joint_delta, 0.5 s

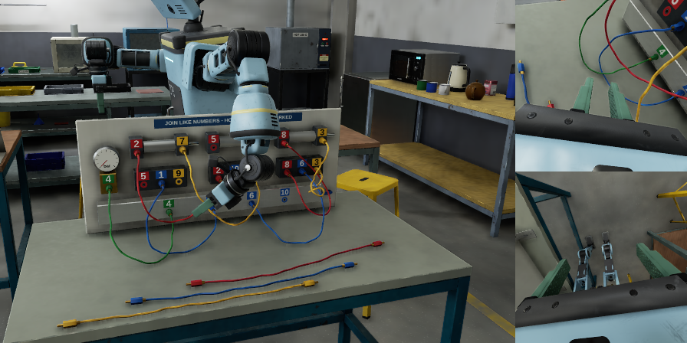R joints 97 35 -79 121 -85 100 -94, 345 -120 326, 0 0 -100, 0 -100 0, 110. L joints 15 113 -94 95 40 60 20, 131 602 164, 61 -45 -65, -59 -81 1, 26. Torso joints 517. Base. Camera 395 1833 671, -31 -90 -30, -95 32 1

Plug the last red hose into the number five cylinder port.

R500499500500500500500500 L535405427388685481528500 B500500500
